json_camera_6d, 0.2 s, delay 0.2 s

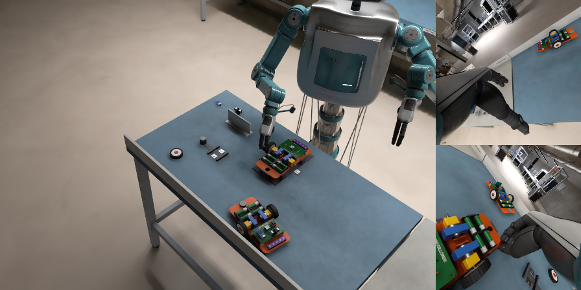R 205 1 1848, -3 77 64, -42 57 -71, 6, tips 14 36 124, 24 57 125, 6 58 125. L 663 -48 1579, 0 72 69, 39 -64 66, 96, tips 15 12 123, 21 -106 124, 4 -106 125. Base. Camera 1389, 0 -72 -69
{"right": {"position": [0.205, 0.001, 1.848], "rotation": [0.907, 0.293, -0.304, -0.421, 0.568, -0.707], "gripper": 0.006, "thumb": [0.014, 0.036, 0.124], "index": [0.024, 0.057, 0.125], "middle": [0.006, 0.058, 0.125]}, "left": {"position": [0.663, -0.048, 1.579], "rotation": [-0.922, -0.267, 0.282, 0.388, -0.639, 0.664], "gripper": 0.096, "thumb": [0.015, 0.012, 0.123], "index": [0.021, -0.106, 0.124], "middle": [0.004, -0.106, 0.125]}, "base": [0.000, 0.000, 0.000]}

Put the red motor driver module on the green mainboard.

{"right": {"position": [0.286, -0.035, 1.873], "rotation": [0.751, 0.458, -0.475, -0.658, 0.461, -0.595], "gripper": 0.000, "thumb": [0.017, 0.051, 0.119], "index": [0.022, 0.048, 0.122], "middle": [0.006, 0.053, 0.123]}, "left": {"position": [0.663, -0.048, 1.579], "rotation": [-0.922, -0.266, 0.282, 0.388, -0.639, 0.664], "gripper": 0.096, "thumb": [0.015, 0.012, 0.123], "index": [0.021, -0.106, 0.124], "middle": [0.004, -0.106, 0.125]}, "base": [0.000, 0.000, 0.000]}
